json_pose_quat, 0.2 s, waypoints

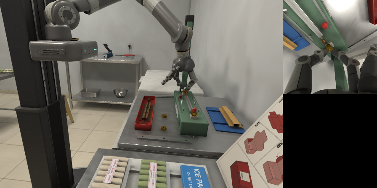R 642 153 111, 19 24 -95, -80 60 -1, 11, tips 0 -20 175, 30 123 159, 0 15 177, -30 122 160. Base. Camera 499 -794 366, -10 94 -32, 99 11 3
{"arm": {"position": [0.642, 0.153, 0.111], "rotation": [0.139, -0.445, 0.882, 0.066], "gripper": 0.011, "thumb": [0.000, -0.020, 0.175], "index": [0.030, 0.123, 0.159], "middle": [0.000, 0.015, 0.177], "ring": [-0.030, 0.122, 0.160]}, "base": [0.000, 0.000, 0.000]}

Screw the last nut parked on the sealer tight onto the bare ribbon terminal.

{"arm": {"position": [0.644, 0.152, 0.111], "rotation": [0.118, -0.628, 0.763, 0.098], "gripper": 0.006, "thumb": [0.000, -0.017, 0.174], "index": [0.030, 0.124, 0.158], "middle": [0.000, 0.010, 0.175], "ring": [-0.030, 0.123, 0.159]}, "base": [0.000, 0.000, -0.001]}
